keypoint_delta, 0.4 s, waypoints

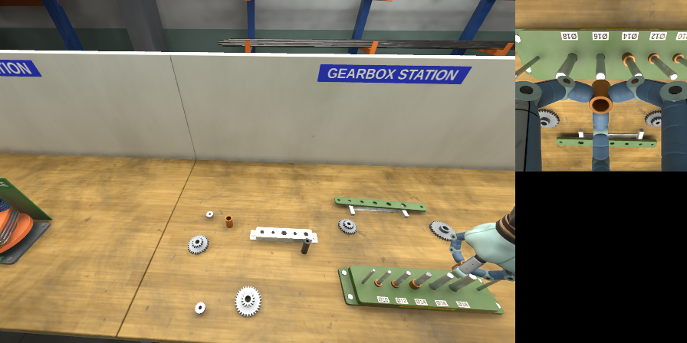R 487 492 206, -1 100 0, -84 0 55, 18, tips 0 -17 131, 15 8 131, -15 8 131. Base. Camera 646, 0 66 75, 100 0 0

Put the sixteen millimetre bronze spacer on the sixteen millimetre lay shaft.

R500543500489500508514500492t500506496i490494493m511494493 B500500500
